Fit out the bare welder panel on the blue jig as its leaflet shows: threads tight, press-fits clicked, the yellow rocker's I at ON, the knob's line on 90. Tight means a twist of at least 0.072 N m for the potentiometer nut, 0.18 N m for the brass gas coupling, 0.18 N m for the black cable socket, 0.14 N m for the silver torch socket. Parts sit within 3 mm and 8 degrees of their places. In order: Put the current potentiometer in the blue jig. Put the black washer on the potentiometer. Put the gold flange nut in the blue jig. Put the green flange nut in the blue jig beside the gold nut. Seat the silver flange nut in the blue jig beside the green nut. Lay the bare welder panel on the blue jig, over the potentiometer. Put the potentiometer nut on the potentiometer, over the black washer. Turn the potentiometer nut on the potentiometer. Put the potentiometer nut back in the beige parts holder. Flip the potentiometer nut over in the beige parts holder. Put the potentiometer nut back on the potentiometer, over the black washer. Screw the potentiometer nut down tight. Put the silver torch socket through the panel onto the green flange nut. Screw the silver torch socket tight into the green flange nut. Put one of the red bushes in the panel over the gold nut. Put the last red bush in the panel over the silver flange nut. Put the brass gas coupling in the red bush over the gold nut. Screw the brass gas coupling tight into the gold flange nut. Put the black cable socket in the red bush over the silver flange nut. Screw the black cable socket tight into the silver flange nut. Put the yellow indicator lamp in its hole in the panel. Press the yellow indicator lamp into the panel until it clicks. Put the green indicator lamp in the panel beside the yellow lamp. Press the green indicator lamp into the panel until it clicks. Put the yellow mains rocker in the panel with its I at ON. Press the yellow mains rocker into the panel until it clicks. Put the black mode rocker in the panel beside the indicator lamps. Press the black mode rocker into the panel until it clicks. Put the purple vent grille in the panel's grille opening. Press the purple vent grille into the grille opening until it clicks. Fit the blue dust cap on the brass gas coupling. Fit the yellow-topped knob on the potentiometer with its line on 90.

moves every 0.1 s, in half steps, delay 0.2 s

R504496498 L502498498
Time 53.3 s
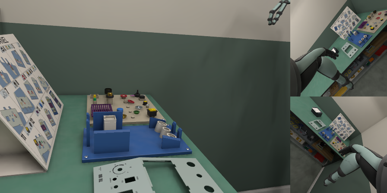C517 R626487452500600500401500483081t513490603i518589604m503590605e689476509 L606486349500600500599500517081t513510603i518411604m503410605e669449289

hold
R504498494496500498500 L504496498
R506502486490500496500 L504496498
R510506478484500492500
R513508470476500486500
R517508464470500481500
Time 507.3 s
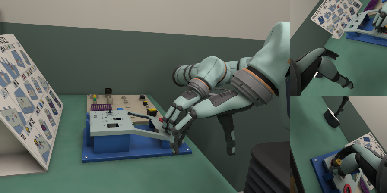C517 R526565382477597495430480431031t519519604i520562605m505562605e546544473 L529549333499600501600501498081t513510603i517412605m503412605e582498263

R500494502517416505500t499499500
R502494500509454502500
hold
hold
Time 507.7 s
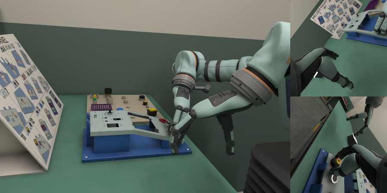C517 R525565383476597494493492401034t513516605i520563605m505562605e548540478 L529549333500600500600500498081t513510603i517412605m503412605e582498263

Rt499501500i500499500m500498500
Rt499504500i500495500m500495500
Rm500495500
Ri501500500m500500499
Rt500503501i500501500m500501500
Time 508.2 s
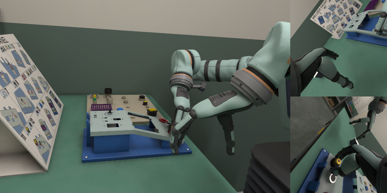C517 R525564383476597494499493400031t513518604i520562605m505561605e548540478 L529549333500600500600500498081t513510603i517412605m503412605e582498263

hold
Rt500504500
Rt500505500
Rt500504499i500497500m500497499
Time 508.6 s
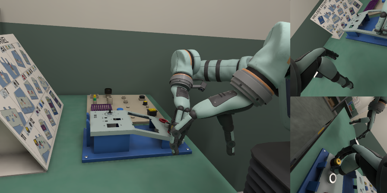C517 R525564383476597494499493400027t513522605i520562606m505562606e548540478 L529549333500600500600500498081t513510603i517412605m503412605e582498263

Rt501514495i499491498m500492497
Rt502523491i499487497m499487496
Rt503526489i499485496m499486495
hold
R504496499496518499500m500488496
R504496499489542498500e505512503
R504496499487552497500
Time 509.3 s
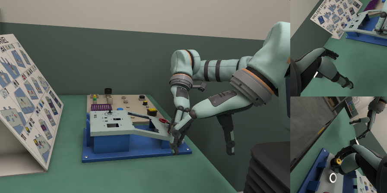C517 R525565383476597494499493400022t513525604i521560605m504559605e548540478 L529549333500600500600500498081t513510603i517412605m503412605e582498263

R502496500487554497500
R502496500487556498500
R502496500485556497500
R500496500485556497500t510525490m500487495
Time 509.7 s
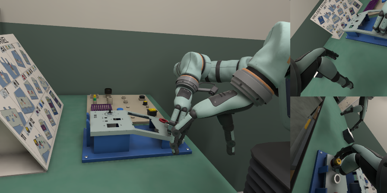C517 R525565383477597494464486408021t509525604i522558605m505560605e548541479 L529549333500600500600500498081t513510603i517412605m503412605e582498263

R500496500487556497500
R500496500491538498500
Rt513525489i496487496m499490496
hold
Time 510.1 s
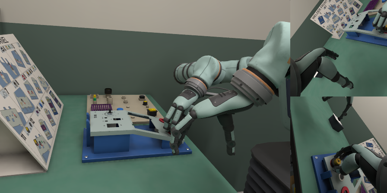C517 R525565383476597494433479429020t507526604i522558605m505559605e546542474 L529549333500600500600500498081t513510603i517412605m503412605e582498263

hold
R504496497500502500500t512522492i497489497m500492498
Rt505509498i499495499m500497499
Rt500499500i501500500m500501500
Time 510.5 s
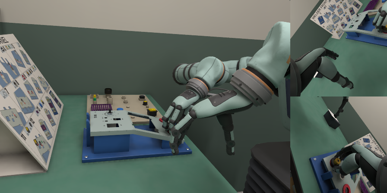C517 R525565383476597494425478437019t507526603i521559605m505557604e545542473 L529549333500600500600500498081t513510603i517412605m503412605e582498263

Rt500499500i500501500m500501500
Rt501499500i500502500m500502500
Rt501499500i500503500m500502500
Rt501498500i500503500m500503500
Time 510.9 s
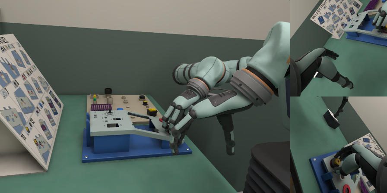C517 R525564383476597494425477438023t506523604i522559605m505558604e545542473 L529549333500600500600500498081t513510603i517412605m503412605e582498263

Rt502498500i500501500
Ri500499500m500501500
R504492501t501500500m500498500
R504486501m500497500
R506478501t501498500i499499500m500498500
R509476502t503497500m501500500
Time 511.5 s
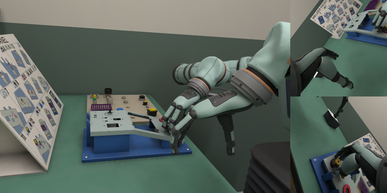C517 R525564383476597494425478438028t508521604i522561605m505561605e545542472 L529549333500600500600500498081t513510603i517412605m503412605e582498263

R507482503t504497501
Ri499500500m500501501
R502496500t502499501
hold
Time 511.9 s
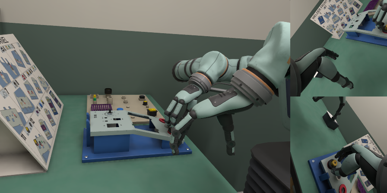C517 R526560383476597494425478438029t510519604i521560605m505559605e544539472 L529549333500600500600500498081t513510603i517412605m503412605e582498263

R502496502t501499500i499501500m500502500
R491488518500502498500t501494500i500506500m500506500
R475480540499506496500i500506500
R462482563501508496500
R449488580501510494500m500502500
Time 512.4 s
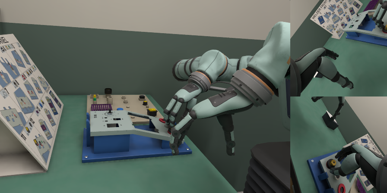C517 R525559384477597494424478438033t512516605i520562605m505562605e545538474 L529550333500600500600500498081t513510603i517412605m503412605e582498263

R442494587501512494500e549492561
R443498589501512494500
R443498589501512494500
R443496589501512494500
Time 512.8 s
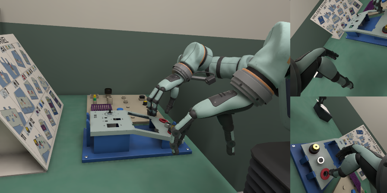C517 R514557401481598496419482444042t512512605i520566605m505566605e554534488 L529549333500600500600500498081t513510603i517412605m503412605e582498263

R445498589501512496500
R445498589501512496500
R442498587501514494500
R442498587501514494500
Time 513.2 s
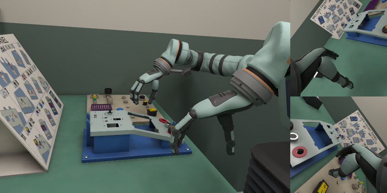C517 R502557421486599498414486451042t513512605i520566605m505567605e564530497 L529549333500600500600500498081t513510603i517412605m503412605e582498263

R444496587501512494500
R445498589501512494500
R445498589501512496500
R444498587501512496500
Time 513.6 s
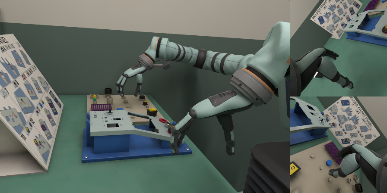C517 R489558440491600498409491459042t513512605i520566605m505567605e568528500 L529549333500600500600500498081t513510603i517412605m503412605e582498263

R444498585503512495500
R444498585503512495500
R449498578501512496500
R456496566501510496500
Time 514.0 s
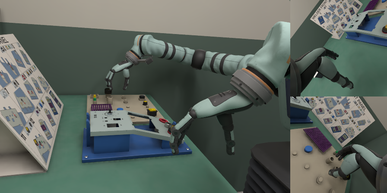C517 R476558460496600499405495468042t513512605i520566605m505567605e566529498 L529549333500600500600500498081t513510603i517412605m503412605e582498263

R469496547504508497500
R481496528504506497500
R491496514
R497496505
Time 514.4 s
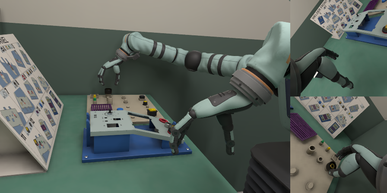C517 R466558476500600499403499475042t513512605i520566605m505567605e559530493 L529549333500600500600500498081t513510603i517412605m503412605e582498263

R500496500
hold
hold
hold
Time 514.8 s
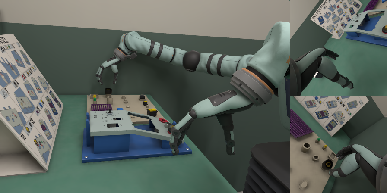C517 R464558478500600500403500476042t513512605i520566605m505567605e557530491 L529549333500600500600500498081t513510603i517412605m503412605e582498263

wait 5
R504496497
hold
hold
R509510492
R511522485
R508524490
R504520497498500500500
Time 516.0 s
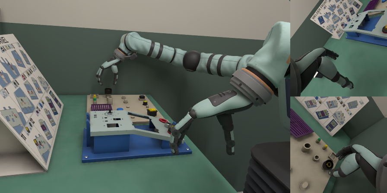C517 R464558478500600500403500476042t513512605i520566605m505567605e558531492 L529549333500600500600500498081t513510603i517412605m503412605e582498263

R502514498
R504508497
R504502499
hold
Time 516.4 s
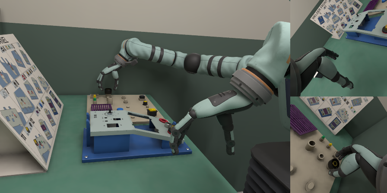C517 R465565476500600500403500476042t513512605i520566605m505567605e559533492 L529549333500600500600500498081t513510603i517412605m503412605e582498263

hold
hold
Rt500506500i500494500m500494500
Rt500512500i500489500m500488500
Rt500513500i500488500m500488500
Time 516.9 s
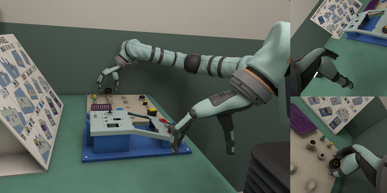C517 R465565476500600500403500476042t513512605i520566605m505566605e559533493 L529549333500600500600500498081t513510603i517412605m503412605e582498263

Rt500503499i500499500m500498499
Rt501508498i499498499m500497498
Rt501516495i499494498m500494497
Rt502519495i499491498m500491497
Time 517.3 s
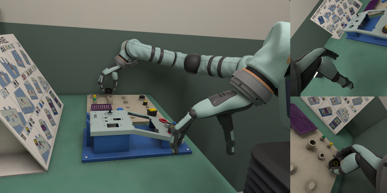C517 R465565476500600500403500476027t512519605i521558606m505558606e559533493 L529549333500600500600500498081t513510603i517412605m503412605e582498263

hold
R504492497i498490498m500489497
R504488497t501518495
R502484498m500490497
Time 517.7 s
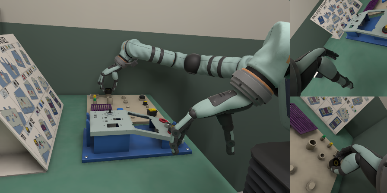C517 R465565476500600500403500476025t513521604i521558605m505559605e559533493 L529549333500600500600500498081t513510603i517412605m503412605e582498263

R502480500
R504476499
R504470499
R508472490502492502500
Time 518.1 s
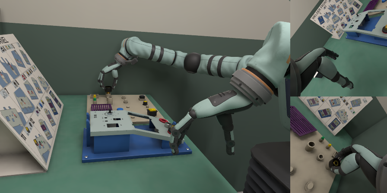C517 R465562476500600500403500476024t513521604i520558605m505558605e559532492 L529549333500600500600500498081t513510603i517412605m503412605e582498263

R520482476505476503500
R530488465505466503500
R531490463502464502500
R531492463504462501500
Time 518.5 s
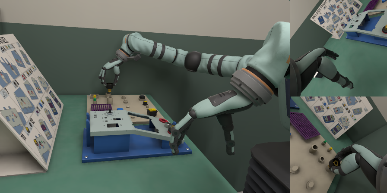C517 R467559474499600501405499468024t513521604i520558605m505558605e560531493 L529549333500600500600500498081t513510603i517412605m503412605e582498263

R531494463504462501500
R529494463504462501500
R529494463504462501500
R531494461504462501500
